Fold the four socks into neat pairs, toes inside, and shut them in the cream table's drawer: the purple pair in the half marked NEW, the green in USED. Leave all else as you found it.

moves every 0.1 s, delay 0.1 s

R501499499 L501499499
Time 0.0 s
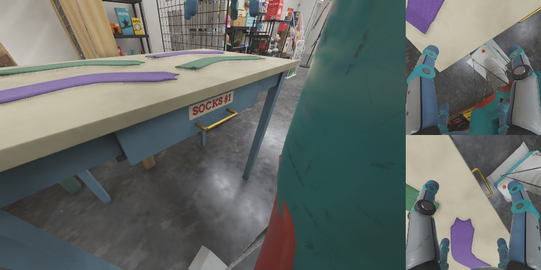C538 R510497338501600500440500420126t500427623i572500623m500572623r428500623e580456353 L459475284500600500561500579126t500573623i573500623m500427623r427500623e418435225 E447538

R501496499 L501496499
R501488499e500493500 L501488499e501493500
R500480500e499487501 L501479499e502485500
R501475500e499484501 L501475499e503480499
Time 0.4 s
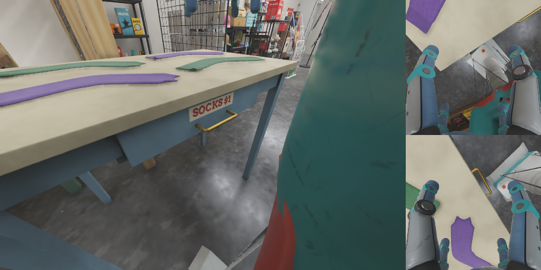C538 R510496338501600500440500420126t500427623i572500623m500572623r428500623e580456353 L459474283500600500561500579126t500573623i573500623m500427623r427500623e418435225 E447538

R501476499e499484501 L501477500e502482499
R500479499e499484501 L500479500e502483500
R500481500e499484501 L500480500e501483499
R500485500e500484500 L500485500e500485500
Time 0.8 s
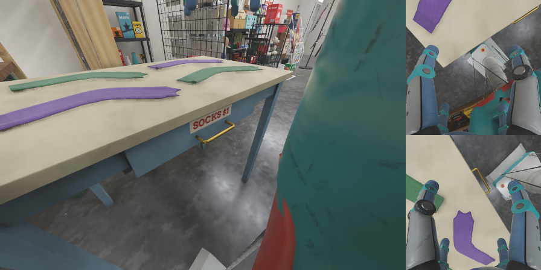C538 R510496338501600500440500420126t500427623i572500623m500572623r428500623e579459353 L459474284500600500561500579126t500573623i573500623m500427623r427500623e419437225 E447538

Le499492500
hold
hold
hold
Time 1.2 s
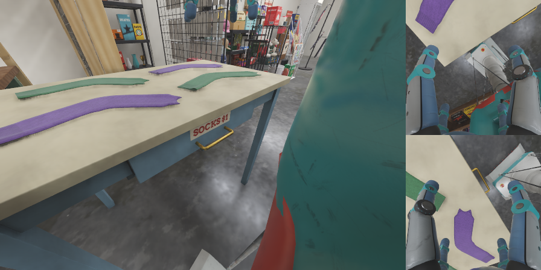C538 R510498338501600500440500420126t500427623i572500623m500572623r428500623e579459353 L459476284500600500561500579126t500573623i573500623m500427623r427500623e419437225 E447538

R501497499
L499498498
L489498493
L478498487
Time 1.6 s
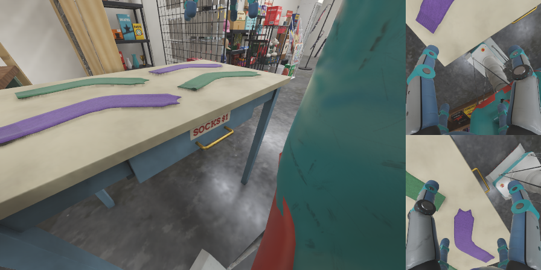C538 R510498338501600500440500420126t500427623i572500623m500572623r428500623e579459353 L458476283500600500561500579126t500573623i573500623m500427623r427500623e419437224 E447538

L469499481e478498475
L463499477e477494469
L460498476e477498468
L459498476e477504467
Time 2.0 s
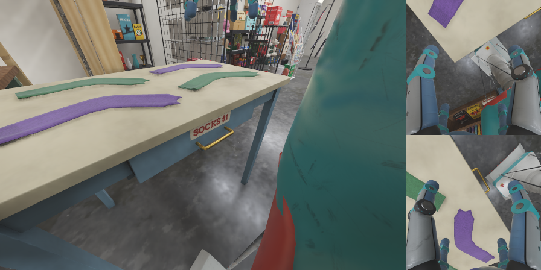C538 R510498338501600500440500420126t500427623i572500623m500572623r428500623e579459353 L441476274500600500561500579126t500573623i573500623m500427623r427500623e407437211 E447538

L460499476
L460499476
L463498477
L466499479
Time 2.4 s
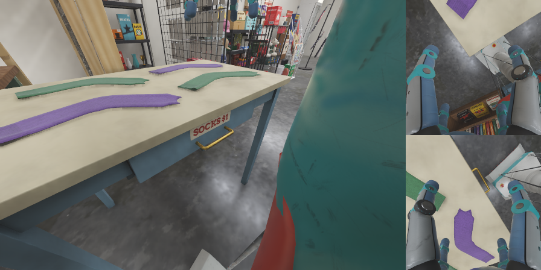C538 R510498338501600500440500420126t500427623i572500623m500572623r428500623e579459353 L425476265500600500561500579126t500573623i573500623m500427623r427500623e401439200 E447538

L471499482e493497475
L477498486e497492479
L488498492e499495488
hold
